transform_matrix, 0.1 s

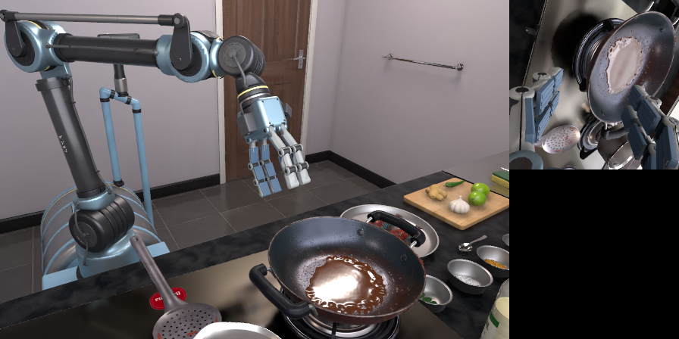R 743 296 278, 55 6 -83, 82 12 56, 80. Camera 1246 -51 582, -79 45 -42, 49 87 2
matrix: -0.130 0.823 0.553 0.743 0.991 0.116 0.060 0.296 -0.015 0.556 -0.831 0.278; gripper: 0.080

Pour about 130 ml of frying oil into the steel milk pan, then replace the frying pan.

matrix: -0.130 0.822 0.554 0.731 0.991 0.116 0.060 0.295 -0.015 0.557 -0.830 0.313
